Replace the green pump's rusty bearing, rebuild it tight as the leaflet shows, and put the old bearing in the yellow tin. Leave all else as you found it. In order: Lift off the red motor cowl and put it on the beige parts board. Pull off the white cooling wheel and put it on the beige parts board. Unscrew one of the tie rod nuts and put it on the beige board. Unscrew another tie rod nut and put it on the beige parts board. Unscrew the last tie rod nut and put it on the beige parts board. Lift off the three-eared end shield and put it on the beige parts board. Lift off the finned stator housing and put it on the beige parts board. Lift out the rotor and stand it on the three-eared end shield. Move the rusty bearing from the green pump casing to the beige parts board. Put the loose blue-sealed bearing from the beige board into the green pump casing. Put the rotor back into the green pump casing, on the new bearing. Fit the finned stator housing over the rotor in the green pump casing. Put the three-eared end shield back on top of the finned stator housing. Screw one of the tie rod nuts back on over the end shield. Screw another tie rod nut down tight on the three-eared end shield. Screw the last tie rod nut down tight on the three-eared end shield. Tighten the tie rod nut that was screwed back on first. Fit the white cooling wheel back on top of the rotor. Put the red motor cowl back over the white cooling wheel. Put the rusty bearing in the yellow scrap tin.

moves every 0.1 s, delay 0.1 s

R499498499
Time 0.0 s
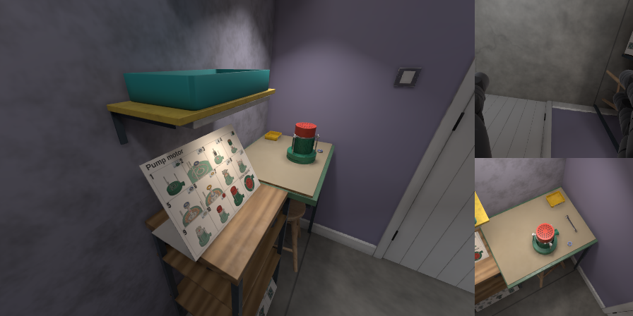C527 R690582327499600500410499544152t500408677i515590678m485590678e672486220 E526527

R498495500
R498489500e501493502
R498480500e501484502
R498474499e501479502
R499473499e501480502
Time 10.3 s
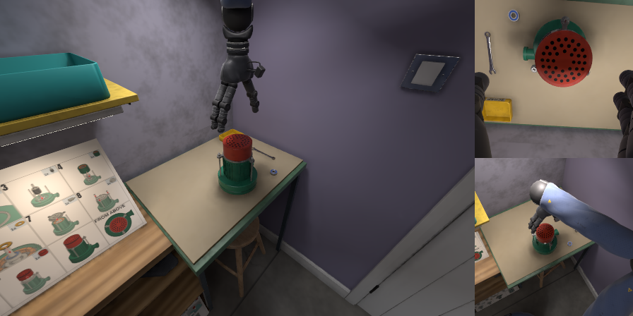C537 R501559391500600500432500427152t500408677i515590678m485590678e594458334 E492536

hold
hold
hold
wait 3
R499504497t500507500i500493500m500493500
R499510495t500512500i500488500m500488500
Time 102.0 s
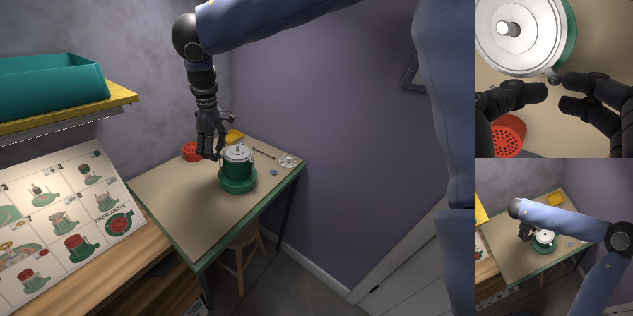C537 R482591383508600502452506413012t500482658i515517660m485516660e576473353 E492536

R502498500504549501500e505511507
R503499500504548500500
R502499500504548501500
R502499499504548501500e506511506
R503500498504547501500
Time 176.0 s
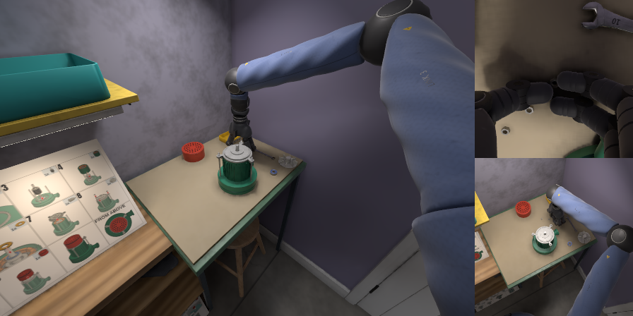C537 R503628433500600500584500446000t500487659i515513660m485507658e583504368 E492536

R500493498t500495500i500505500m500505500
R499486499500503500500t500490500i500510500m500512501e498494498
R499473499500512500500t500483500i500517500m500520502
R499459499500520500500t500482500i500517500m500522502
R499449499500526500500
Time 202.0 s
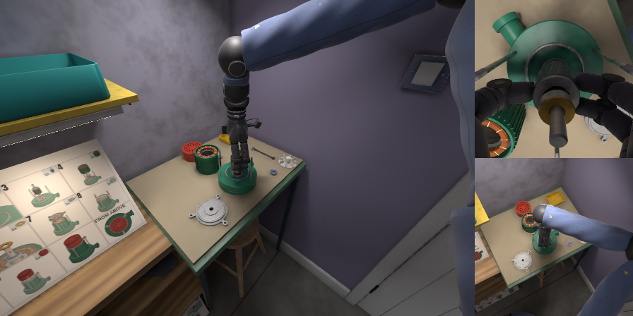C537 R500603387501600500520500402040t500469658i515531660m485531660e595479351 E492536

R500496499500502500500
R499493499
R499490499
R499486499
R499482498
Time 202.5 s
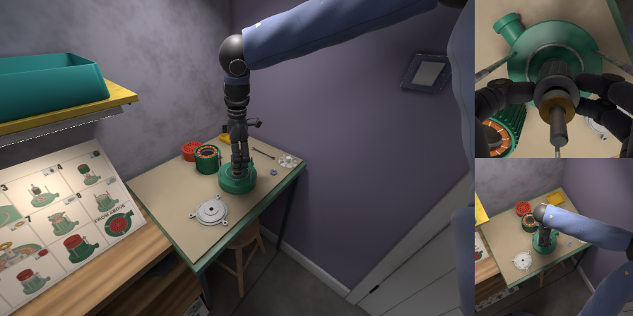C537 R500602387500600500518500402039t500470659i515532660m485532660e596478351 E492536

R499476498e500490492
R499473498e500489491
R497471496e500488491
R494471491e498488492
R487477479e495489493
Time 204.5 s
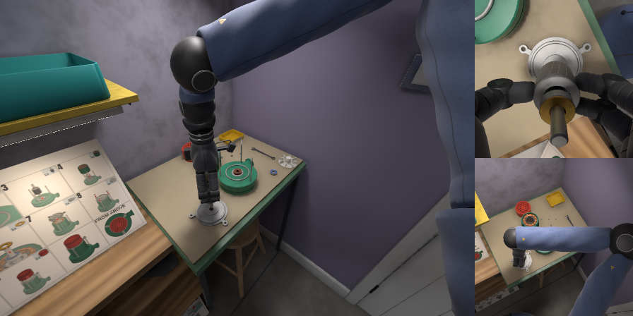C537 R479602350501600500518500402039t500470659i515532660m485532660e578474352 E492536

Re502502501
hold
hold
hold
hold
R500497499499500501500
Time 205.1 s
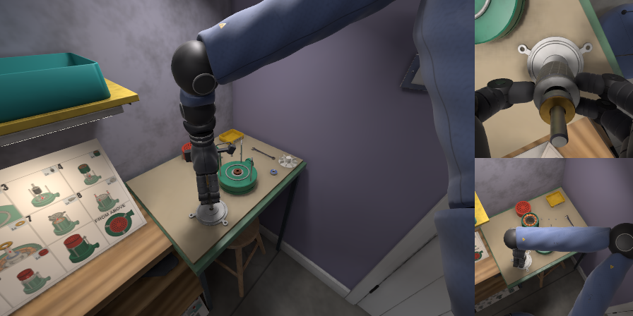C537 R478603350500600500518500402039t500470659i515532660m485532660e578474353 E492536

hold
R500498499
R499499498
R498501498
R499501499
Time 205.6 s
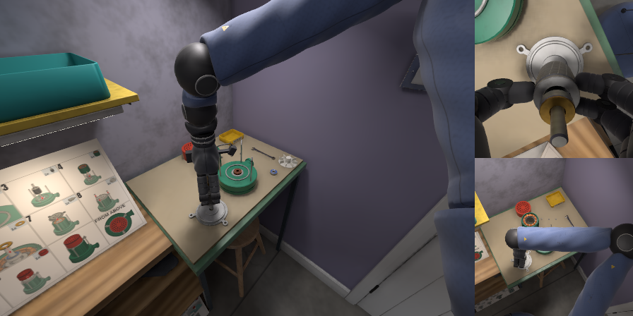C537 R479604350499600499518499402039t500470659i515532660m485532660e579475354 E492536

R500501499
R500501499
R499502499e500503502
R499502499e500503502
R499501498e501503502
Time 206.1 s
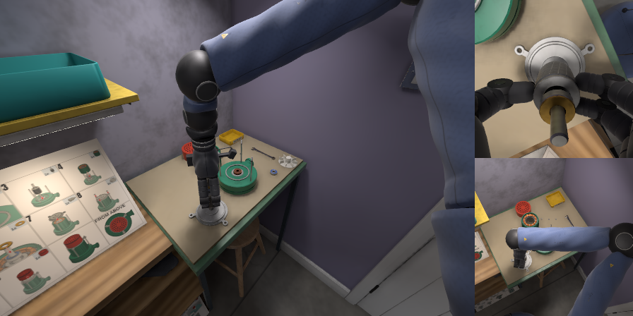C537 R479607350499600499518499402039t500470659i515532660m485532660e579477355 E492536

R499501498e501503502
R499501499e501503502
R499500499e501503502
R499496499
hold
hold
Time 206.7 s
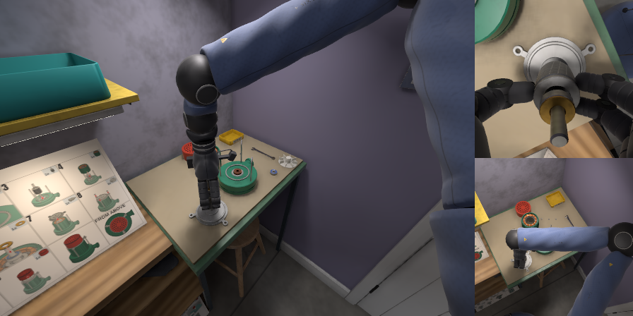C537 R479608350499600499518499402039t500470659i515532660m485532660e578478356 E492536

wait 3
R500499499500499500500t500511495i500490496m500489496
R500499499500498500500t500500501i500499500m500499500
R500499499500499500500t500498500i500501500m500501500
R499499499500501500500t500497500i500503500m500503500
R499498499500502500500i500503501m500503501
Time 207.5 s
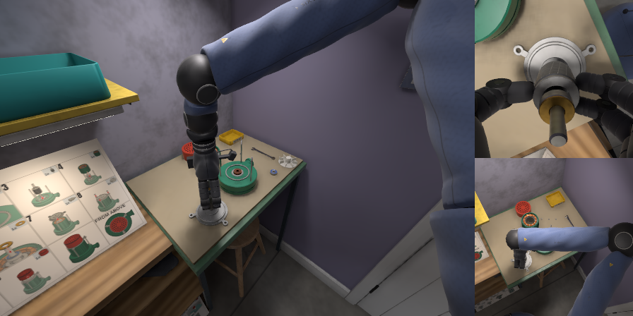C537 R479608350499600499520499402042t500468659i515533661m485532661e578478356 E492536

R499496499
R499492499t500499500i500501500
R499487499t500499500i500500499m500500499
R500479499t500498500
R500474499
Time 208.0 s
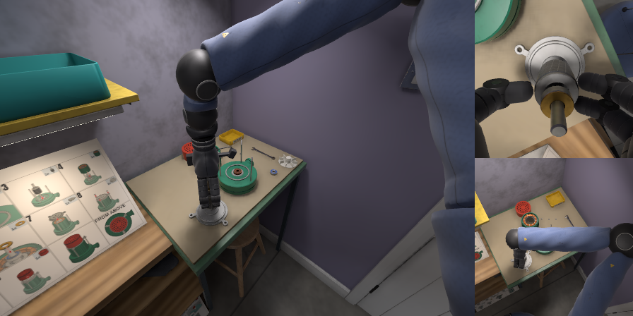C537 R478606350499600499518499402047t500465659i515535661m485535661e579477355 E492536

R499481499e505490492
hold
hold
R499499499
R499496499t500504500i500496500m500496500
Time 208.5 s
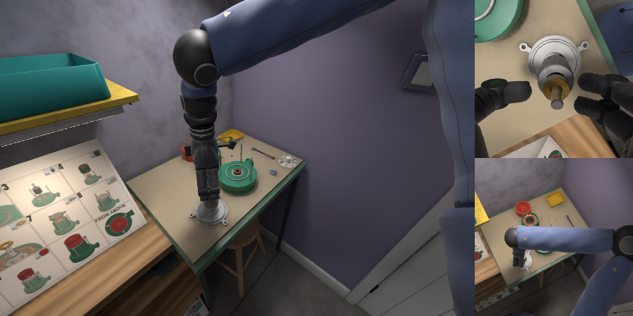C537 R479599350499600499518499402048t500464659i515535660m485535660e581473352 E492536

R499485498i500495500m500495500
R501472500m500495500
R506464511t500506500i500495500m500495500
R513464523t500503499i500498499m500498499e519486483
R521480537500500499500t500508497i500494498m500494498e520495490
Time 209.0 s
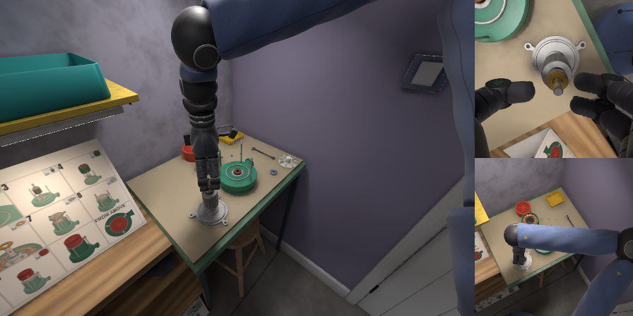C537 R480589352499600499518499402038t500469659i515530660m485529660e585469348 E492536

R526498547t500500499i500498499m500498499e520505498
R529508551t500505498i500494498m500494498
R529510551501500499500t500499501i500500501m500500501
R527517545t500502500i500498500m500498500
R522527537502500499500t500498502i500502502m500502502e508517511
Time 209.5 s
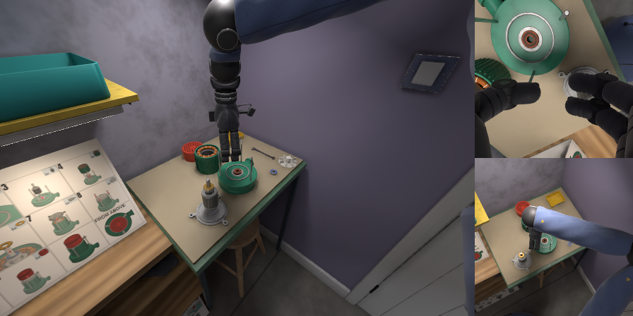C537 R494586376499600498518498402027t500474657i515524659m485524658e595471346 E492536

R513539522i500501501e502521515
R504545507m500502501e498524518
R500538499e497521515
R499525498
R499512498
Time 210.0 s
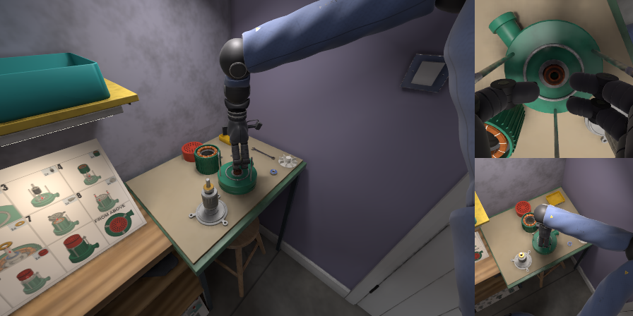C537 R500605387500600499518499402030t500473659i515525660m485526660e596481352 E492536

hold
hold
hold
R499501499
R499504499
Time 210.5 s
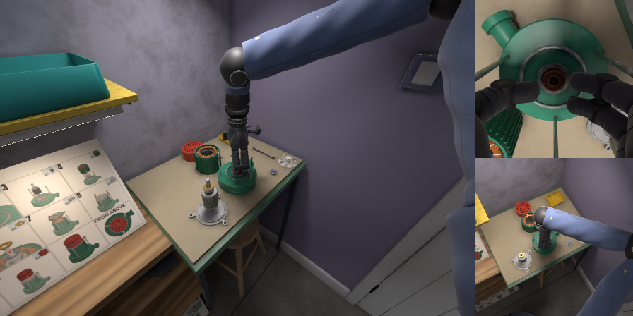C537 R500609387500600500518500402030t500473659i515525660m485526660e596483354 E492536

R499507499
R499509499
R499509499
R499508499
R499505499
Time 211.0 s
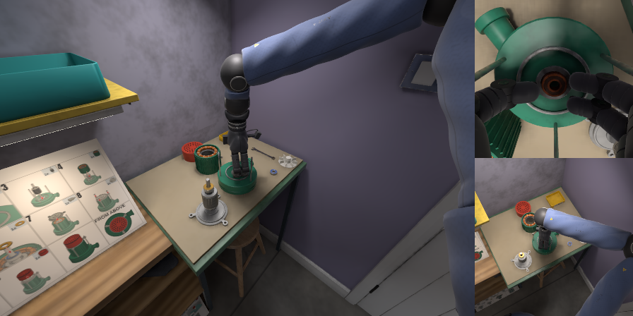C537 R500613387500600500518500402030t500473659i515525660m485526660e595485356 E492536

R499503499
hold
hold
hold
R499499498500499500500t500506500i500495500m500495500
R499499498500498500500
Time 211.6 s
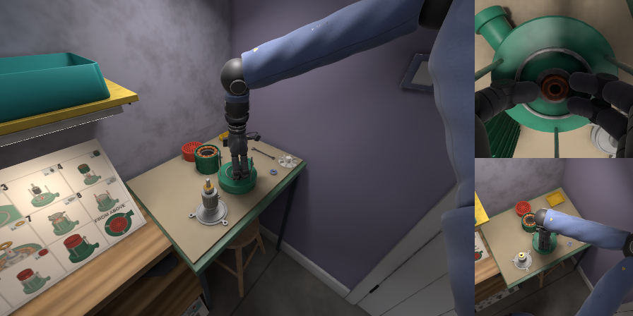C537 R500615387500600500518500402030t500473659i515525660m485526660e595487357 E492536

Ri500495500m500495500
R500499499500501500500t500498500i500495500m500495500
R500499499500501500500i500499500m500495500
R499499499501499500500m500495500
R499499499t500502499i500499499m500499499
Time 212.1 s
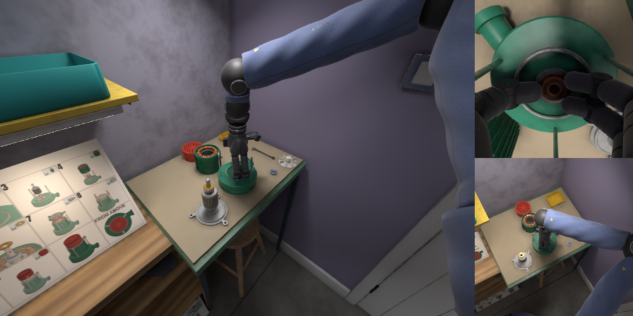C537 R500615387500600500519500402022t500475659i515520661m485519660e596487357 E492536

R499499499500501499500t500505498i500497498m500498498
R499498499t500504498m500499498
R499497499500501500500
R500495499t500504498i500496498m500497498
R500493499t500505498
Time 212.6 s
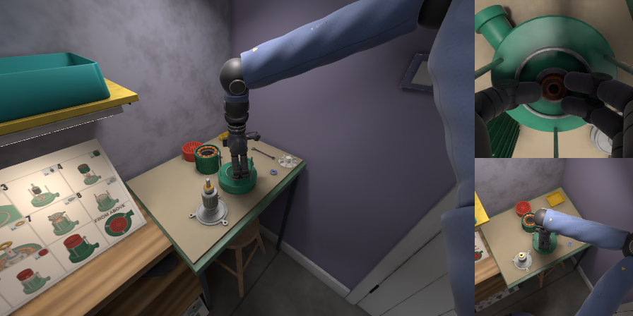C537 R500615387500600500519500402021t500476658i515520660m485519660e595486356 E492536

R499490499e500495497
R499485499t500506498i500494498m500495498e500492495
R499473499500499500500e502487491
R499460500500498500500e503481486
R500447502500496500500e503475482
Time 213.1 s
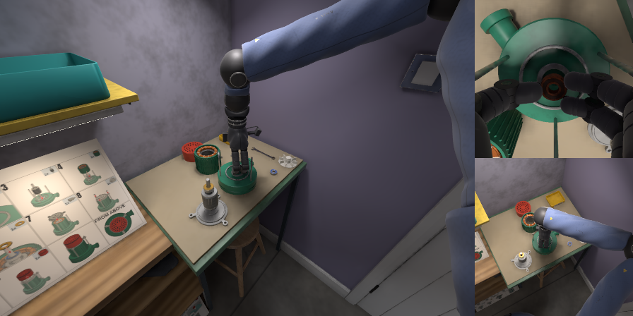C537 R500608387500600500519500402021t500476659i515520660m485519660e596482353 E492536

R503444506500495500500t500507496e503475480
R513460523500495499500t500508496i500493497m500495498
R523482542500495499500
R529497553499495499500
R531503555500495499500e500507506
